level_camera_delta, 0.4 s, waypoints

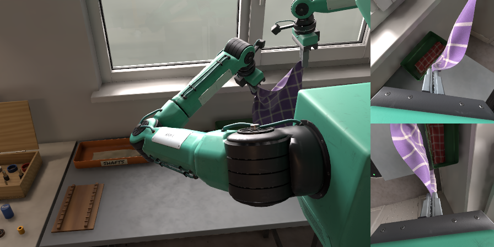R 403 405 1038, 19 97 13, -6 -12 99, 2. L 221 478 999, 35 81 47, 57 22 -79, 2. Base. Camera 829, -2 52 85, 100 4 0

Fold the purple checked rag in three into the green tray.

R503519507504496510499 L487490514493517520498 B500500500
